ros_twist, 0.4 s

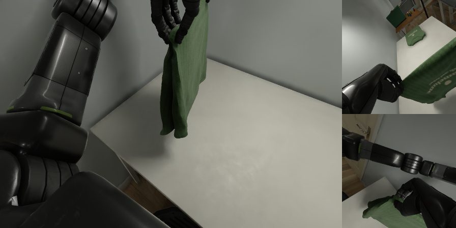R 347 198 414, 1 0 -100, -20 98 0, 3, tips 17 41 123, 22 60 125, 4 59 125, -13 55 122, -28 56 109. L 578 246 416, 11 2 -99, -20 98 0, 3, tips 16 -42 122, 21 -61 125, 4 -60 125, -12 -55 121, -27 -56 109. Base. Head 31 49. Camera 86 44 559, 52 34 -78, 52 -85 -3

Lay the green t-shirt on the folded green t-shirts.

right_twist: {linear: {x: 0.001, y: 0.000, z: 0.000}, angular: {x: 0.00, y: 0.00, z: 0.00}}
right_gripper: {position: 0.000}
right_thumb: {thumb_x: 0.000, thumb_y: 0.000, thumb_z: 0.000}
right_index: {index_x: 0.000, index_y: 0.000, index_z: 0.000}
right_middle: {middle_x: 0.000, middle_y: 0.000, middle_z: 0.000}
right_ring: {ring_x: 0.000, ring_y: 0.000, ring_z: 0.000}
right_little: {little_x: 0.000, little_y: 0.000, little_z: 0.000}
left_twist: {linear: {x: 0.000, y: -0.001, z: 0.000}, angular: {x: 0.00, y: 0.00, z: 0.00}}
left_gripper: {position: 0.000}
left_thumb: {thumb_x: 0.000, thumb_y: 0.000, thumb_z: 0.000}
left_index: {index_x: 0.000, index_y: 0.000, index_z: 0.000}
left_middle: {middle_x: 0.000, middle_y: 0.000, middle_z: 0.000}
left_ring: {ring_x: 0.000, ring_y: 0.000, ring_z: 0.000}
left_little: {little_x: 0.000, little_y: 0.000, little_z: 0.000}
cmd_vel: {linear: {x: 0.007, y: -0.009}, angular: {z: -0.058}}
head: {pan: 0.00, tilt: 0.00}
